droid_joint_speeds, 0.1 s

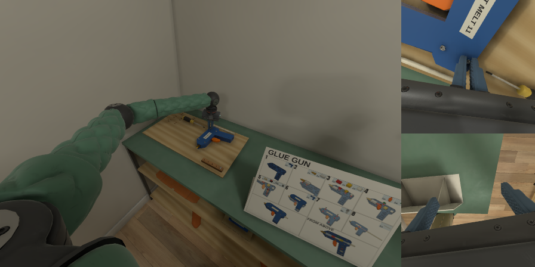R joints 101 81 -89 110 -84 100 -150, 644 -560 1168, 0 0 -100, 0 -100 0, 110. L joints 72 36 -82 77 77 -84 -138, 915 237 856, -1 1 -100, -2 100 1, 8. Torso joints 711. Base. Head 20 40. Camera 143 25 1480, 71 26 -65, 34 -94 -1

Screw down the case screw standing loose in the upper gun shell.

[0.00, 0.00, 0.00, 0.00, 0.00, 0.00, 0.00, 0.00, 0.04, 0.02, -0.08, 0.03, 0.04, 0.09, -0.03, 0.84, 0.002, 0.000, 0.000, 0.00, 0.00, 0.00]
